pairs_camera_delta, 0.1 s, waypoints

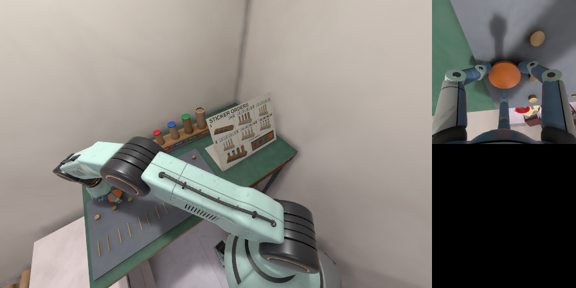R -476 239 676, -1 63 77, -11 77 -63, 54, tips 0 -34 147, 31 18 147, -31 18 147. Base. Camera 700, 0 -63 -77

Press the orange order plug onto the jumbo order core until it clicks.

position x=+0 y=+0 z=+0 grip=-17 thumb thumb_x=+0 thumb_y=+16 thumb_z=-6 index index_x=-20 index_y=-12 index_z=-8 middle middle_x=+20 middle_y=-12 middle_z=-8 | base forward=+0 left=+0 turn_left=+0.0
